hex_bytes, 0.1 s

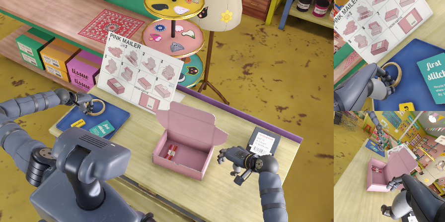R 245 1164 703, -10 98 14, -59 -17 79, 46, tips 15 17 124, 24 77 125, 6 78 125, -10 40 66, -22 39 59. L -367 1310 1097, 1 100 1, -57 1 -82, 2, tips 15 -37 125, 24 -54 126, 6 -55 125, -10 -40 62, -21 -40 56. Base. Camera 2190, 1 76 64, 100 -1 0

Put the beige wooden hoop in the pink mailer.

8008008008008008008658008008008008008008008008008008008008008008008017FF7B0800800800FFF8008008008008008008008008008018007EF800800800800800800
